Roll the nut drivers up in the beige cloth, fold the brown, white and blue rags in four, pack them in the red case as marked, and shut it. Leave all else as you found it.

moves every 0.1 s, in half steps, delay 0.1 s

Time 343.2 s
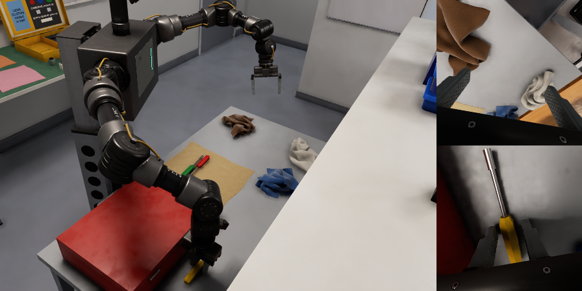C537 R499734400496600503585506447036e450633408 L569691610513595472598483488110e512616667

hold
hold
hold
R500498500500500500464
hold
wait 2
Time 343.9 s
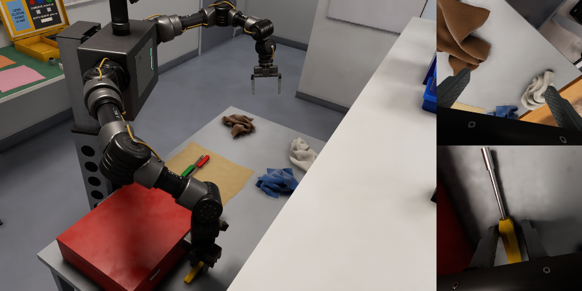C537 R499735400496600503585505447036e450634408 L569691610513595472598483488110e512616667

hold
hold
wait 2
R502458502
R504416501
R505390505500502500500
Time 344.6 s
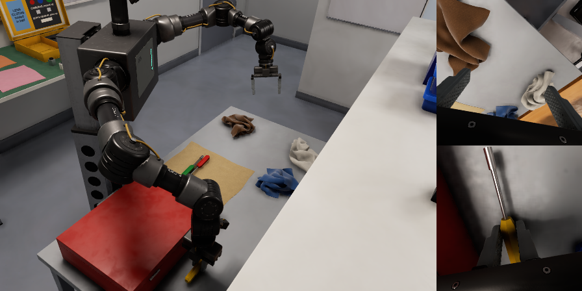C537 R499730400496600503585505447021e450633408 L569691610513595472598483488110e512616667

R505394511
R509408527498500500500
R512426547e503454506
R515440573e509454509
R516446595500500500500e516458512
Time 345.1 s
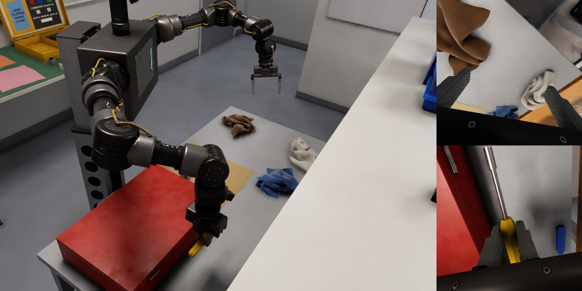C537 R502707407497600502584504446021e446622407 L569691610513595472598483488110e512616667

R513460607e524460517
R511474605500498500500e528466519
R508486602e532482518
R504496598e532488518
R500502599502500500500
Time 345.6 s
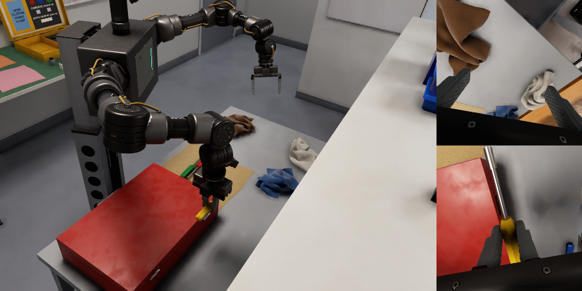C537 R505699433497600501585503447021e452613411 L569691610513595472598483488110e512616667

R497502605502498498500
R495504607
R493504608
R489504608e560490545
R489504606500498500500e563486551
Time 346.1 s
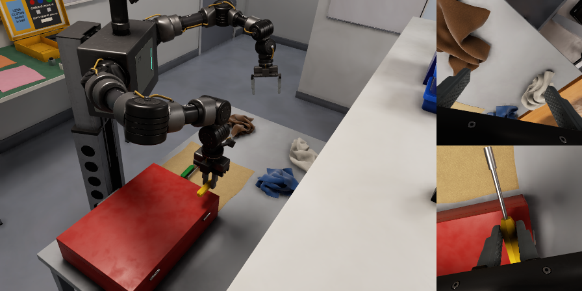C537 R504700457498600501585502448021e463612417 L569691610513595472598483488110e512616667

R487506604e563490553
R486506598e561498557
R485506591e555498554
R484508583e551498554
R483510573500498500500
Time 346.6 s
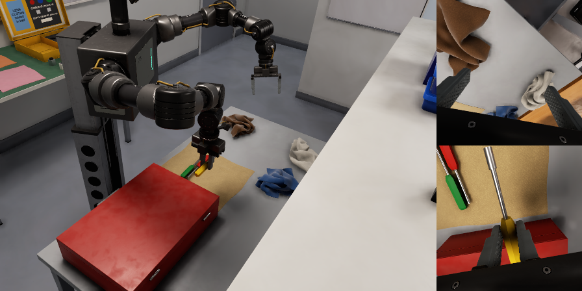C537 R500702484498600501586502448021e479609431 L569691610513595472598483488110e512616667

R484510564
R485518556
R482530551
R481544545
R483556542
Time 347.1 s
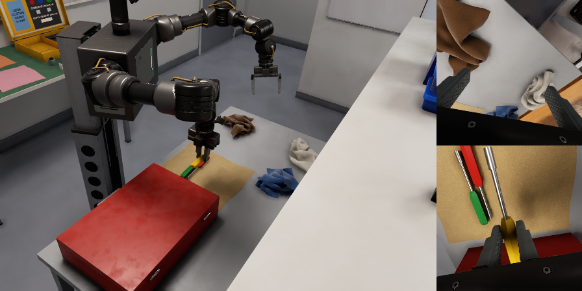C537 R496707500498600501586502449021e490612444 L569691610513595472598483488110e512616667

R485560538
R486560534e529548539
R487552526e522538530
R490538517
R495522509
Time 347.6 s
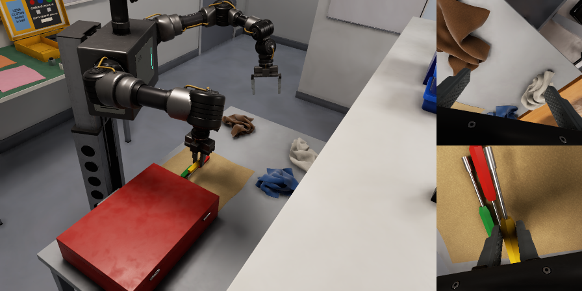C537 R493722508498600501586502449021e498623454 L569691610513595472598483488110e512615667

hold
hold
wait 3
R498498498
hold
hold
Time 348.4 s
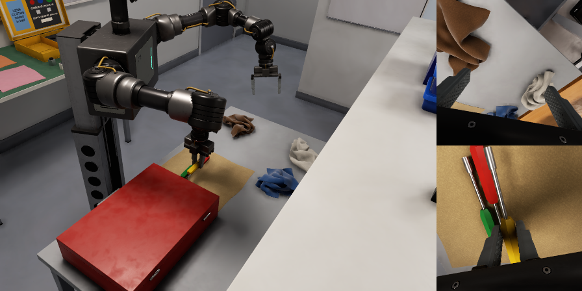C537 R492723509498600501586502449021e498626455 L569691610513595472598483488110e512615667

R500500500
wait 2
R498512500
R498524500
R500534500
R500534500
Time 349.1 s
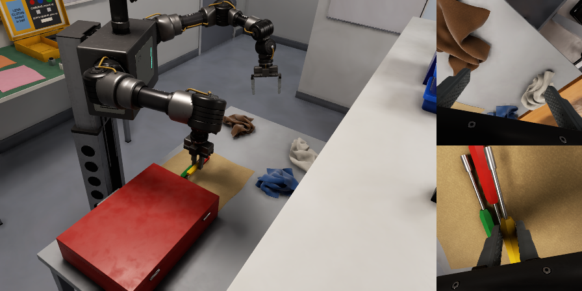C537 R492726509498600501586502449021e499628455 L569691610513595472598483488110e512615667

R500528500
R500520500
R500510500
hold
R500500500
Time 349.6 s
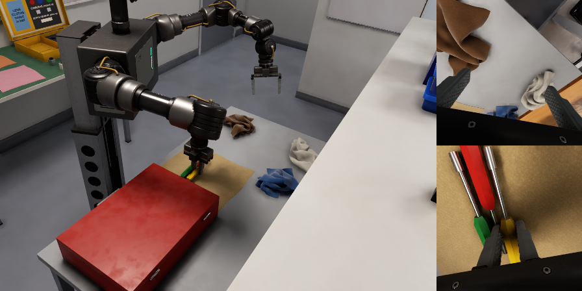C537 R492732509498600501586502449021e499634455 L569691610513595472598483488110e512615667

hold
hold
R498500500500500498510
R498500500500500498508
hold
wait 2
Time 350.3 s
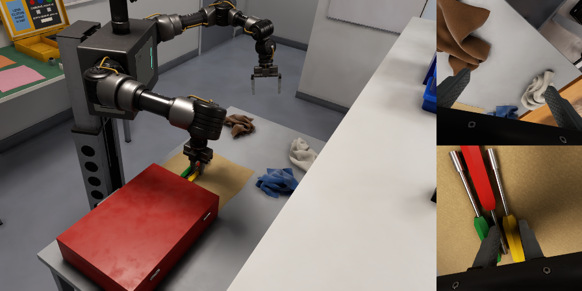C537 R492732509499600501586501449029e499634456 L569691610513595472598483488110e512615667

hold
R502484500
R502468498502500502500
R502454498
R500448496
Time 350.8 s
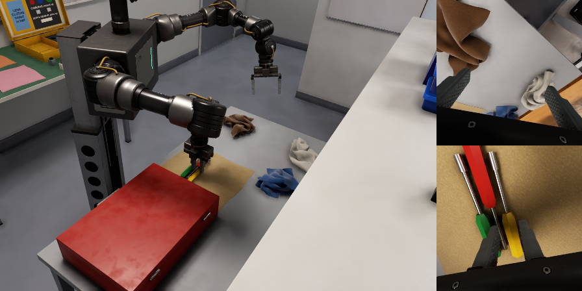C537 R492728509499600501586502449029e499631455 L569691610513595472598483488110e512615667

R501446496
R503446494
R504446481e482446484
R504444467498502500503e474444467
R505442443e457446443
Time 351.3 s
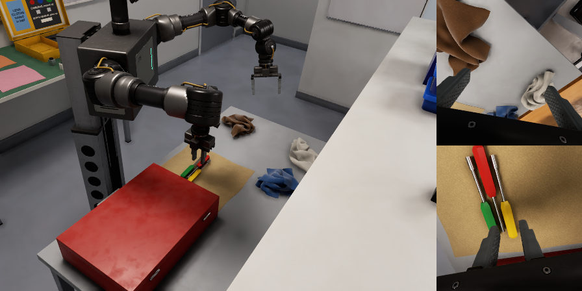C537 R493714506499600501586502449029e496620451 L569691610513595472598483488110e512616667

R509440422500504500505
R508446404500504500500
R509452396
R509464394498502498500
R509476396498504498500
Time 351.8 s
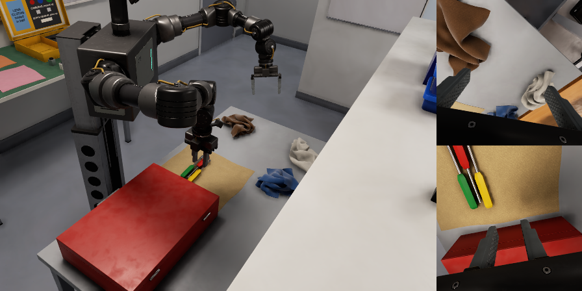C537 R495701484499600501585501447034e480609432 L569691610513595472598483488110e512616667

R508488400e428494442
R506496403496502500500e438486457
R506500403e443490465
R508500400494502501500
R507500396
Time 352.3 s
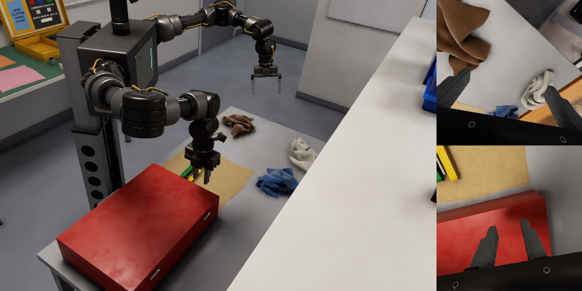C537 R497698459499600499584500445034e461607417 L569691610513595472598483488110e512616667

R507500392494502499500
R505502391
R505500393494502499500
R507500392e466510484
R507502392494500501500e474506489
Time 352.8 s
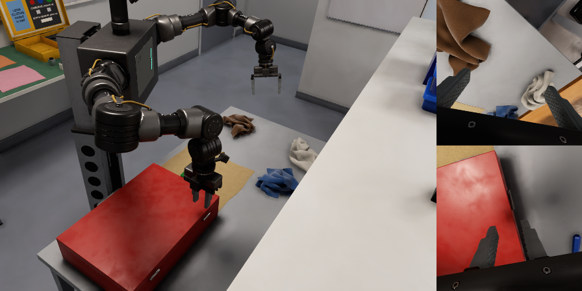C537 R498699431500600496583498444034e448612409 L569691610513595472598483488110e512616667

R507502394e479506491
R507502396494502501500e485504494
R508502398494502499500
R508502404494502499500
R509500410
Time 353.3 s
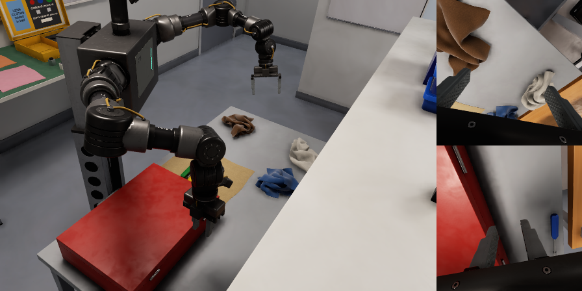C537 R500699405499600493582497444034e443613407 L569691610513595472598483488110e512616667

R509502412494502501500
R510512416
R512522416494500501500
R512534416494500501500
R514544416494500499500e540536511
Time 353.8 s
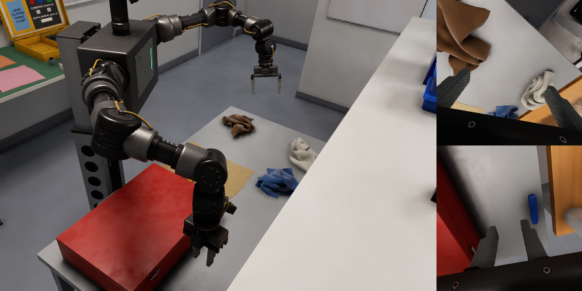C537 R501702385498600491582496443034e447616408 L569691610513595472598483488110e512616667

R513550422494500499500e544550513
R512552430494502501500e550558516
R510546446494502501500e549552522
R508536463494500501500e537540520
R506520481
